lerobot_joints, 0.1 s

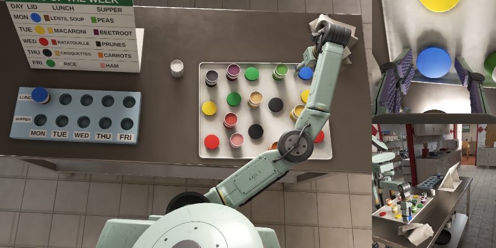R joints 60 101 -92 45 -81 96 -22, 772 -409 22, 0 0 -100, -14 99 0, 66. Torso joints 618. Base. Camera 236 6 1129, 27 2 -96, 6 -100 -1
{"j1.pos": 59.8, "j2.pos": 101.1, "j3.pos": -92.4, "j4.pos": 45.4, "j5.pos": -80.6, "j6.pos": 96.1, "j7.pos": -22.1, "grip.pos": 55, "t1.pos": 618.1, "forward.pos": 0.0, "left.pos": 0.0, "turn_left.pos": 0.0}

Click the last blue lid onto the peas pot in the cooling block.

{"j1.pos": 59.8, "j2.pos": 101.1, "j3.pos": -92.4, "j4.pos": 45.4, "j5.pos": -80.5, "j6.pos": 96.1, "j7.pos": -22.1, "grip.pos": 33, "t1.pos": 618.1, "forward.pos": 0.1, "left.pos": 0.0, "turn_left.pos": 0.0}
